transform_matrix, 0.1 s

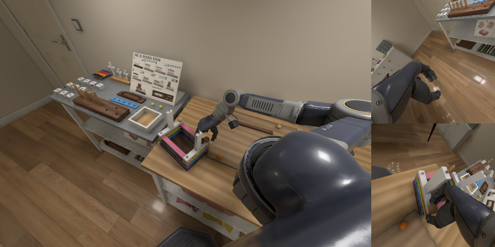R 372 -358 120, -13 -9 -99, 54 83 -15, 33, tips 15 23 124, 24 71 125, 6 71 125, -10 40 66, -21 39 59. L 386 410 251, 0 0 -100, -99 -17 0, 32, tips 15 -23 124, 23 -70 125, 7 -70 125, -10 -40 66, -22 -39 59. Base. Head -34 46. Camera 99 -45 649, 57 -39 -72, -56 -83 0
right matrix: -0.833 0.539 -0.126 0.372 0.551 0.829 -0.093 -0.358 0.054 -0.147 -0.988 0.120; gripper: 0.033; thumb: 0.015 0.023 0.124; index: 0.024 0.071 0.125; middle: 0.006 0.071 0.125; ring: -0.010 0.040 0.066; little: -0.021 0.039 0.059
left matrix: 0.171 -0.985 0.001 0.386 -0.985 -0.171 0.000 0.410 0.000 -0.001 -1.000 0.251; gripper: 0.032; thumb: 0.015 -0.023 0.124; index: 0.023 -0.070 0.125; middle: 0.007 -0.070 0.125; ring: -0.010 -0.040 0.066; little: -0.022 -0.039 0.059
base: 0.000 0.000 0.000
head: -0.600 0.804

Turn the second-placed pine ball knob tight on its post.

right matrix: -0.833 0.539 -0.127 0.373 0.551 0.829 -0.094 -0.358 0.055 -0.148 -0.987 0.119; gripper: 0.027; thumb: 0.015 0.027 0.124; index: 0.023 0.067 0.125; middle: 0.006 0.070 0.125; little: -0.021 0.039 0.060
left matrix: 0.171 -0.985 0.000 0.386 -0.985 -0.171 0.000 0.410 0.000 0.000 -1.000 0.251; middle: 0.006 -0.071 0.125; little: -0.021 -0.039 0.058
